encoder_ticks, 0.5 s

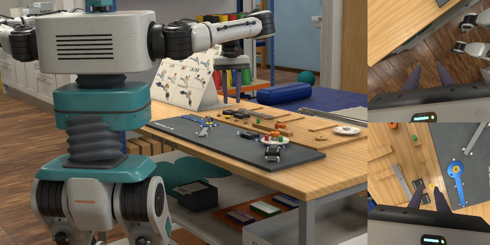R joints 97 48 -104 79 -83 82 12, 537 -324 87, 0 1 -100, -31 95 1, 36. L joints 97 50 -88 104 96 -96 -15, 455 237 162, 0 0 -100, -93 -36 0, 50. Torso joints 339. Base. Camera -1529 -617 522, 94 22 -24, 22 -98 -4
3151,2594,862,2950,1101,2980,2184,36,3147,2617,1044,3226,3138,959,1877,50,339,0,0,2048

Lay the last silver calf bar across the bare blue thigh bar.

3099,2455,894,2570,1121,3001,1661,36,3147,2617,1044,3225,3138,959,1877,50,339,0,0,2048
